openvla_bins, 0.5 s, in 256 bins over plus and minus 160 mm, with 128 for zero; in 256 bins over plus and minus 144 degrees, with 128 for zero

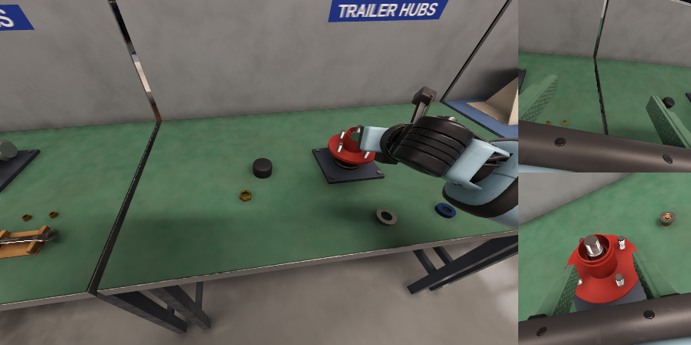R 278 -86 496, 12 -23 96, 99 12 -10, 67. L -441 -66 121, 11 -39 92, 99 6 -9, 110. Base. Camera 429, 0 -70 -71

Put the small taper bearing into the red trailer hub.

141 212 106 125 138 140 145 128 128 128 128 128 128 255 128 128 128
